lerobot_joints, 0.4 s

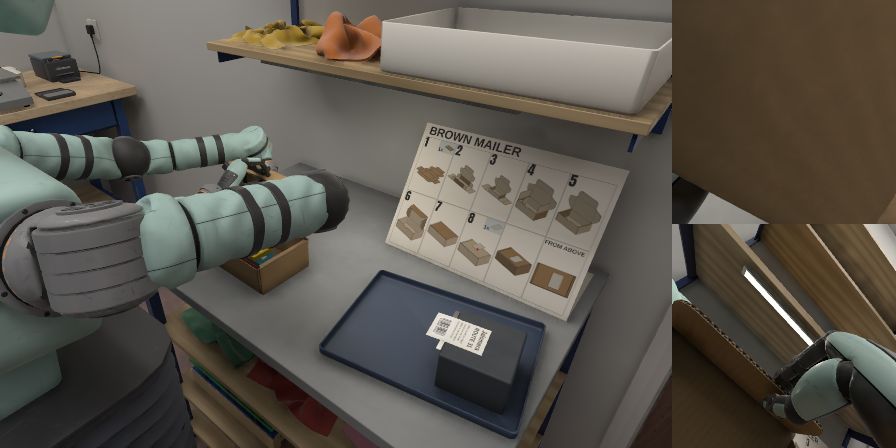R joints 87 27 -96 117 43 -156 173, 505 1 1013, 90 -2 -43, 42 -3 90, 6, tips 13 28 104, 18 46 107, 5 47 105. L joints 72 21 -41 40 130 -102 -33, 563 47 851, -28 -10 -96, 2 99 -10, 81, tips 13 9 104, 18 -88 105, 4 -88 105. Torso joints 226. Base. Camera -60 -647 1415, 66 53 -52, 62 -78 -1
{"right_j1.pos": 87.2, "right_j2.pos": 27.4, "right_j3.pos": -96.4, "right_j4.pos": 117.0, "right_j5.pos": 43.0, "right_j6.pos": -156.0, "right_j7.pos": 173.0, "right_grip.pos": 7, "right_thumb_x.pos": 12.9, "right_thumb_y.pos": 28.1, "right_thumb_z.pos": 104.4, "right_index_x.pos": 17.8, "right_index_y.pos": 45.9, "right_index_z.pos": 106.6, "right_middle_x.pos": 4.6, "right_middle_y.pos": 46.7, "right_middle_z.pos": 105.4, "left_j1.pos": 71.6, "left_j2.pos": 20.8, "left_j3.pos": -40.8, "left_j4.pos": 40.2, "left_j5.pos": 129.9, "left_j6.pos": -101.6, "left_j7.pos": -33.5, "left_grip.pos": 100, "left_thumb_x.pos": 13.1, "left_thumb_y.pos": 9.0, "left_thumb_z.pos": 103.7, "left_index_x.pos": 17.7, "left_index_y.pos": -87.5, "left_index_z.pos": 104.8, "left_middle_x.pos": 3.7, "left_middle_y.pos": -88.0, "left_middle_z.pos": 105.4, "t1.pos": 226.2, "forward.pos": 0.0, "left.pos": 0.0, "turn_left.pos": 0.0}

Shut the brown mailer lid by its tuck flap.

{"right_j1.pos": 85.9, "right_j2.pos": 27.0, "right_j3.pos": -95.4, "right_j4.pos": 117.2, "right_j5.pos": 44.0, "right_j6.pos": -156.7, "right_j7.pos": 171.9, "right_grip.pos": 21, "right_thumb_x.pos": 12.8, "right_thumb_y.pos": 25.3, "right_thumb_z.pos": 104.4, "right_index_x.pos": 17.8, "right_index_y.pos": 59.2, "right_index_z.pos": 102.9, "right_middle_x.pos": 3.0, "right_middle_y.pos": 54.7, "right_middle_z.pos": 105.4, "left_j1.pos": 71.9, "left_j2.pos": 20.7, "left_j3.pos": -41.1, "left_j4.pos": 40.0, "left_j5.pos": 129.6, "left_j6.pos": -101.7, "left_j7.pos": -33.1, "left_grip.pos": 100, "left_thumb_x.pos": 13.2, "left_thumb_y.pos": 9.2, "left_thumb_z.pos": 104.2, "left_index_x.pos": 17.8, "left_index_y.pos": -87.3, "left_index_z.pos": 105.2, "left_middle_x.pos": 3.7, "left_middle_y.pos": -88.4, "left_middle_z.pos": 105.3, "t1.pos": 226.2, "forward.pos": 0.0, "left.pos": -0.2, "turn_left.pos": 0.0}
